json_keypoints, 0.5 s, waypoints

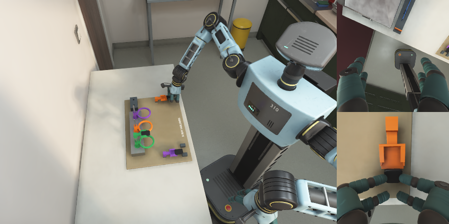R 238 -509 16, 19 -9 -98, -39 -92 1, 19, tips 19 -17 109, 19 19 109, -19 14 107, -19 -14 107. L 442 264 355, 0 0 -100, 0 -100 0, 112, tips 19 66 131, 19 -66 131, -19 -66 131, -19 66 131. Base. Camera 741 283 1066, -32 -53 -78, -86 52 0
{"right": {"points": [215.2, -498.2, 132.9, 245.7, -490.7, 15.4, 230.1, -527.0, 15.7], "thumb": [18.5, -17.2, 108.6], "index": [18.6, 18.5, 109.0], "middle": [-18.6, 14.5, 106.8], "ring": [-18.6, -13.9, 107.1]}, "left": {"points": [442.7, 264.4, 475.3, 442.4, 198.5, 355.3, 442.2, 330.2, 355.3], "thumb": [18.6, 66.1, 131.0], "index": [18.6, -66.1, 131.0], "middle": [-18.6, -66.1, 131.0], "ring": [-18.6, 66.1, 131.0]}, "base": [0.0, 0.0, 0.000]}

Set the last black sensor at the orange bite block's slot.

{"right": {"points": [222.6, -505.2, 124.2, 228.5, -492.8, 4.2, 217.4, -518.8, 4.3], "thumb": [18.5, -12.6, 106.6], "index": [18.6, 12.2, 106.4], "middle": [-18.6, 13.0, 106.6], "ring": [-18.6, -11.4, 106.1]}, "left": {"points": [442.4, 264.4, 475.6, 442.2, 198.5, 355.6, 442.1, 330.2, 355.5]}, "base": [0.0, 0.1, 0.000]}
